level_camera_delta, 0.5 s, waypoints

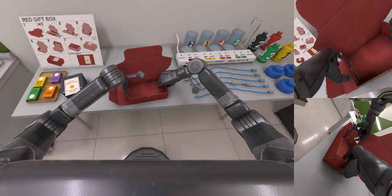R 95 551 420, -15 94 29, -98 -10 -18, 14, tips 15 26 124, 16 67 125, 6 43 76, -10 41 65, -22 39 60. L -115 518 393, 4 100 0, 15 -1 -99, 39, tips 15 -9 124, 15 -84 125, 6 -44 74, -10 -40 66, -21 -39 60. Base. Head 0 58. Camera 1455, 0 85 53, 100 0 0

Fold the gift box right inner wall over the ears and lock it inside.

R503512501500500499499t500501500i500500500m500499498r500500500l500500500 L499502499499500500499t500500500i500503500m500500500l500501500 B500500500
